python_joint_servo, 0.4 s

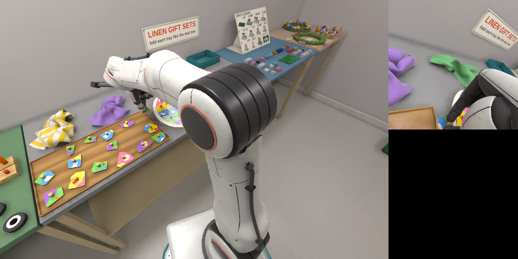R joints -23 11 100 -52 51 52, 674 173 87, 7 -1 -100, 94 -33 6, 0, tips 21 53 176, 23 81 178, 9 63 89, -14 60 80, -31 60 72. Torso joints 357. Base. Camera 17 132 583, 64 -21 -74, -31 -95 0
arm.servo_j([-0.403, 0.193, 1.738, -0.909, 0.883, 0.907])
arm.gripper.move(0.000)
arm.move_thumb(0.021, 0.053, 0.176)
arm.move_index(0.023, 0.081, 0.178)
arm.move_middle(0.009, 0.063, 0.089)
arm.move_ring(-0.014, 0.060, 0.080)
arm.move_little(-0.031, 0.060, 0.072)
torso.move(0.357)
base.move(0.000, 0.000, 0.000)

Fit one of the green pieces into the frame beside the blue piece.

arm.servo_j([-0.457, 0.294, 1.607, -1.140, 1.345, 1.206])
arm.move_thumb(0.021, 0.061, 0.173)
arm.move_index(0.024, 0.072, 0.175)
arm.move_little(-0.030, 0.059, 0.073)
